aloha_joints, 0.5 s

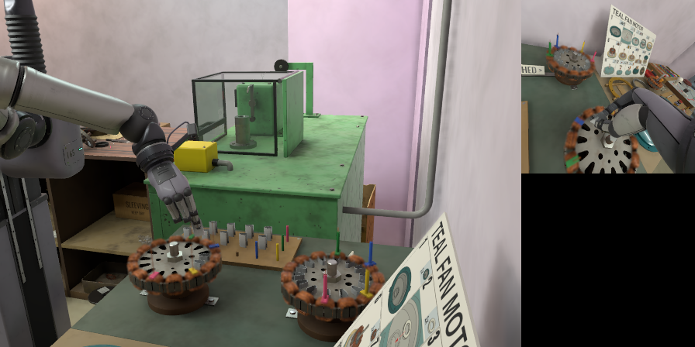R joints 153 55 19 121 67 65 -51, 499 -288 134, 29 15 -94, 45 -89 0, 1, tips 13 29 105, 13 48 105, 6 37 59, -8 35 53. Torso joints 707. Base. Camera 712 -982 449, -13 94 -31, 99 13 -3
[2.679, 0.967, 0.336, 2.109, 1.167, 1.132, -0.885, 0.01, 0.013, 0.029, 0.105, 0.013, 0.048, 0.105, 0.006, 0.037, 0.059, -0.008, 0.035, 0.053, 0.707, 0.000, 0.000, 0.000]

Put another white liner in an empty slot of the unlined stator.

[2.608, 0.984, 0.310, 2.112, 1.054, 1.061, -0.839, 0.00, 0.013, 0.031, 0.103, 0.014, 0.045, 0.105, 0.006, 0.037, 0.059, -0.008, 0.035, 0.053, 0.707, 0.000, 0.000, 0.000]
